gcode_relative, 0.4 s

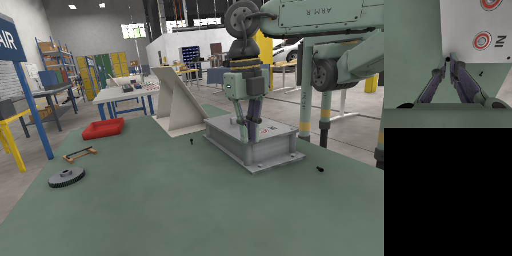R 668 -41 954, 0 0 -100, -92 39 0, 8. Base. Camera 1068 248 1139, -60 -74 -30, -75 65 -12

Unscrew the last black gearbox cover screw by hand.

G91 G1 X-5.9 Y-0.3 Z0.1 A0.1 B0.2 C51.4 S0.0
